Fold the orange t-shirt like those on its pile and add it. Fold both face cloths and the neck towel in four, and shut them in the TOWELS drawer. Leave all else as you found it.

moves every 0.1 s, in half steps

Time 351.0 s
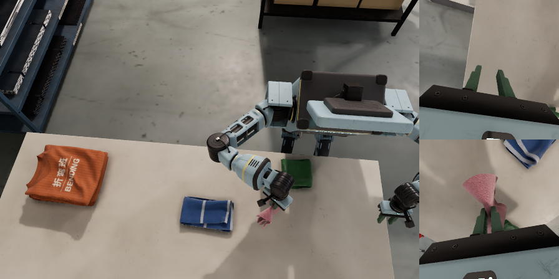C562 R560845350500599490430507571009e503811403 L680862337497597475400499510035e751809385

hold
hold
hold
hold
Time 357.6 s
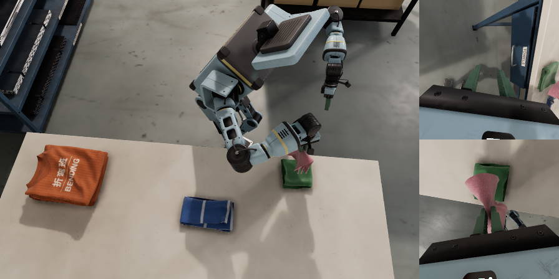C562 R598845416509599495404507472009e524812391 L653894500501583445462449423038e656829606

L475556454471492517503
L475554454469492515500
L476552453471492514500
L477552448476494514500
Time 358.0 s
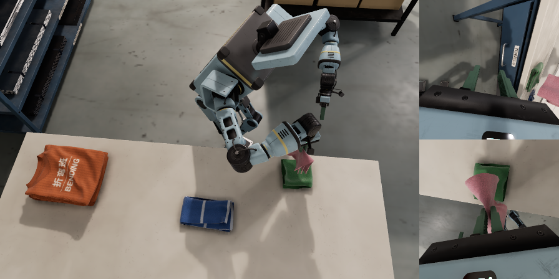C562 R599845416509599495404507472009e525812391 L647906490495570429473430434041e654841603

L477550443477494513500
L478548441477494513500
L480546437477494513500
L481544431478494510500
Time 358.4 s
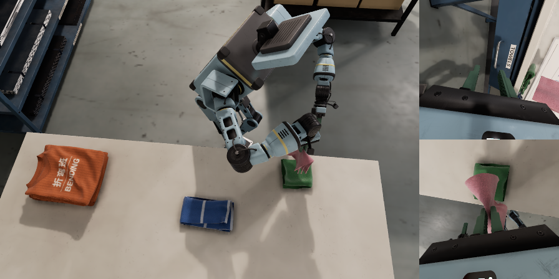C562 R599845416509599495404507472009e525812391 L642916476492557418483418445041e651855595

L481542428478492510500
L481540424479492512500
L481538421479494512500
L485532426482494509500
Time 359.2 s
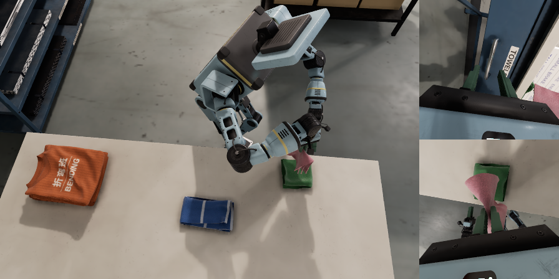C562 R599845416509599495404507472009e525812391 L636929450492534406497406466041e640875571

L501502494
hold
L500500500
hold
L499502498
L500502493
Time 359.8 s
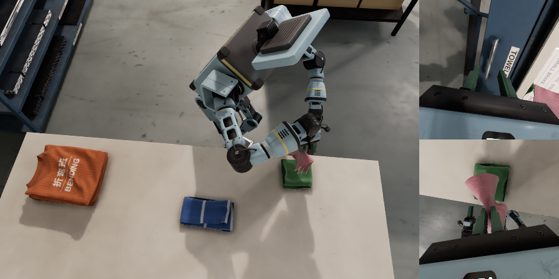C562 R599845416509599495404507472009e525812391 L636929450492535406497406466041e640875571

L499504484
L499506477
L498510475
L499512469
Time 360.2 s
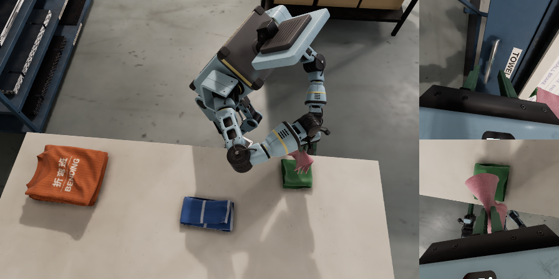C562 R599845416509599495404507472009e525812391 L636930445492534406497406466041e639875565

L500512467
L498512465
L498510468
L497510471500498500500
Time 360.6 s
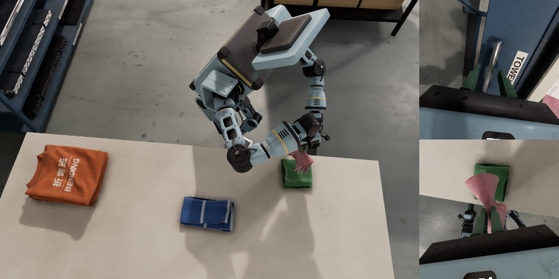C562 R599845416509599495404507472009e525812391 L635933438492534406497406466041e637874556

L499508477
L499506484
L501504490
hold
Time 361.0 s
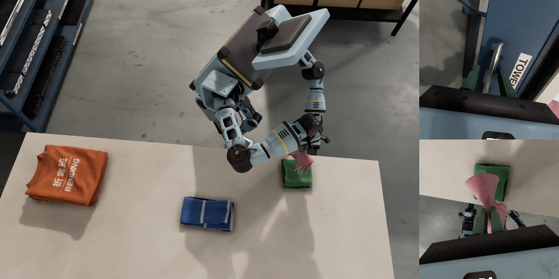C562 R599845416509599495404507472009e525812391 L635934434493534406497406466041e635874551

hold
hold
L500500500500500500490
hold
hold
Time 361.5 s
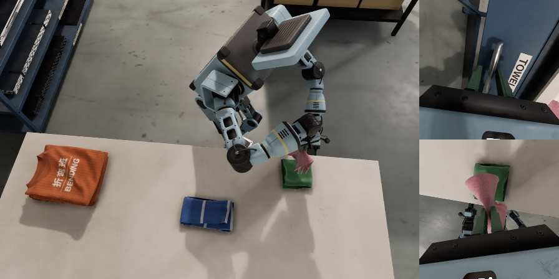C562 R599845416509599495404507472009e525812391 L635934434493534406497406466031e635874551

hold
L500500500500500500491
hold
hold
hold
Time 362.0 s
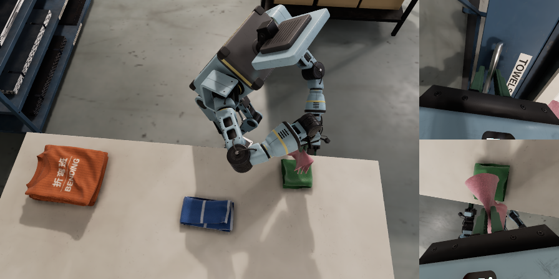C562 R599845416509599495404507472009e525812391 L635934434493534406497406466022e635874551

L500500500500500500489
hold
hold
hold
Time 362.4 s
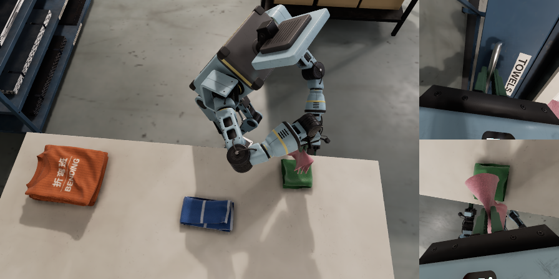C562 R598845416509599495404507472009e525812391 L635934434493534406497406466012e635874551

L499502503500500500494
L499502503500500500494
L499502503501500502494
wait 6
L501502504
L501502509
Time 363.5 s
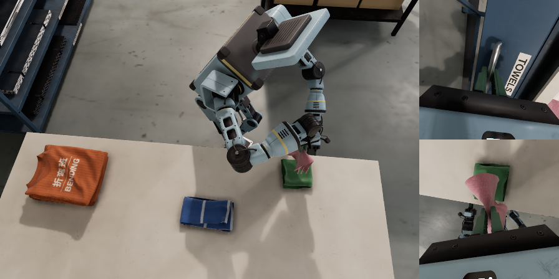C562 R599845415509599495404507472009e525812391 L635934434493534406496406466012e636874551

L501502512
L501502516
L501502516
L501502516
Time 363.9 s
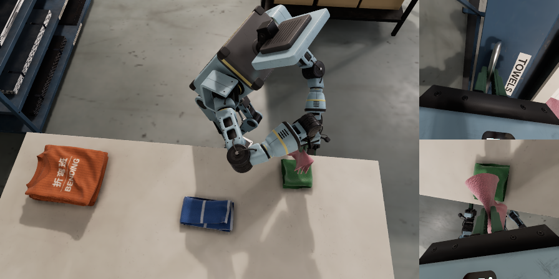C562 R599845415509599495404507472009e525812391 L635934436493534406496406466012e636874554

L501502516
L500502514
L501502512
L499502510
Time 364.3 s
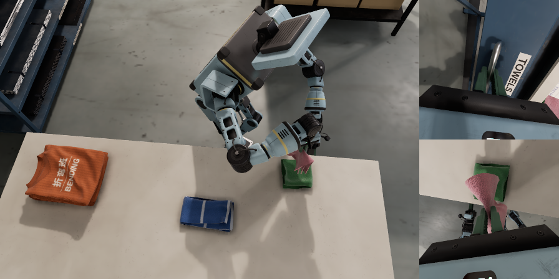C562 R599845415509599495404507472009e525812391 L636934438493534406496406466012e637875556

hold
L500502507
hold
hold
hold
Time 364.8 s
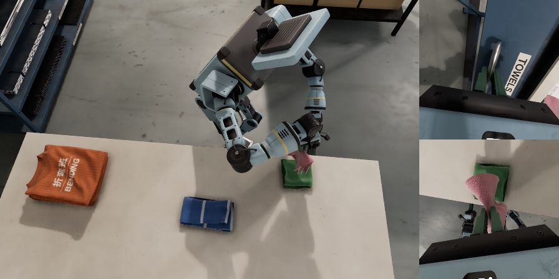C562 R599845415509599495404507472009e525812391 L636934439493534406496406466012e637875556

L499502510
L499502517
L502502528
L502502539
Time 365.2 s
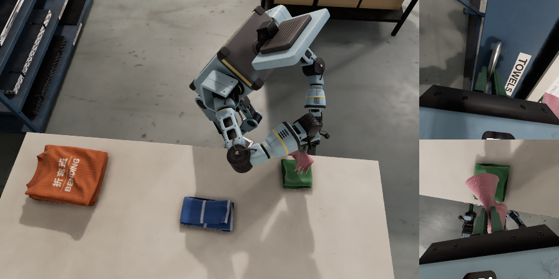C562 R599845415509599495404507472009e525812391 L636934442493534406496406466012e637875559

L503502548
L504502553
L503502555
L504502557
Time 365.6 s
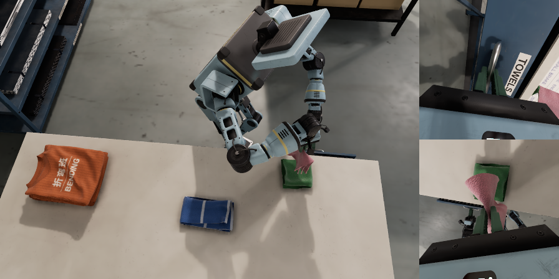C562 R599845415509599495404507472009e524812391 L637934453493534406496406466012e639875570

L503502558
L503502558
L503500558
L501500557
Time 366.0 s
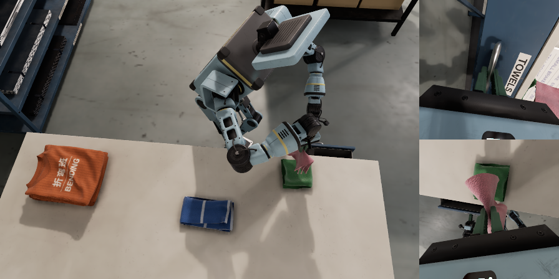C562 R599845415509599495404507472009e525812391 L638934465493534406496406466012e641874581

L503500555
L501500557
L501500557
L501500557
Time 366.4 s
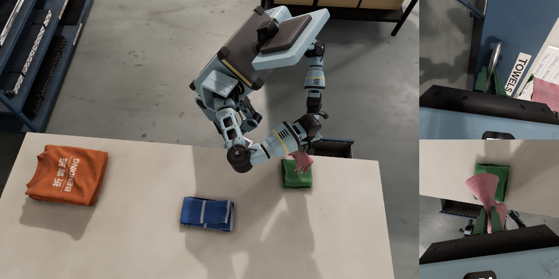C562 R599845415509599495404507472009e525812391 L639934476492535406496406466012e641872590

L501500557
L501500557
L501500552
L500500548
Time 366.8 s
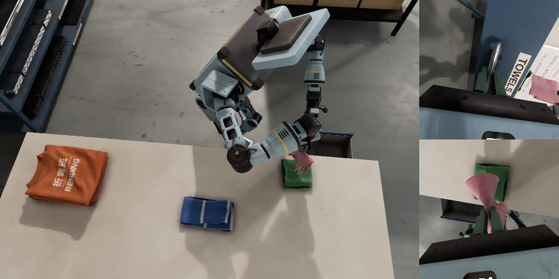C562 R599845415509599495404507472009e524812391 L640934487493535406496406466012e642868598

L499500539
L498500530
L496500519
hold
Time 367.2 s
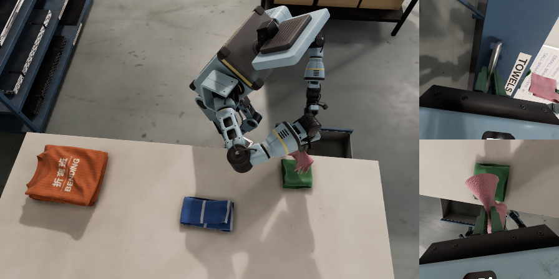C562 R599845415509599495404507472009e525812391 L641934491493535406496406466012e642866603

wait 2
L496500508
L496500512
L495500515
L497500517
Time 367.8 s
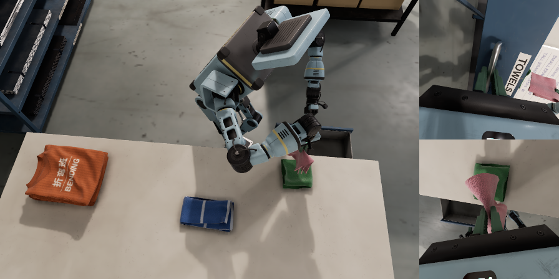C562 R599845415509599495404507472009e525812391 L641934493493534406496406466012e642866604

L497500517
L495500515
L495500515
L497500517
